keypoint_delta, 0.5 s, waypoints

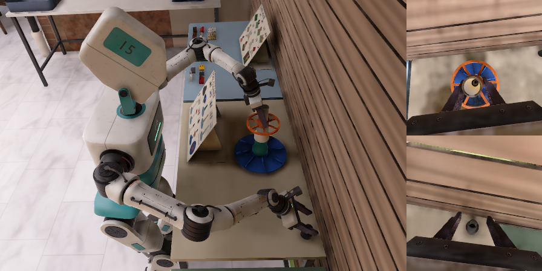R 358 1119 632, 71 71 2, 3 0 -100, 76. L 225 977 1068, 34 94 1, 3 0 -100, 51. Base. Camera 1212, -3 71 71, 100 5 0

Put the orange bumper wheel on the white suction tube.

R500500500 L500508500501500471499500529 B500500500
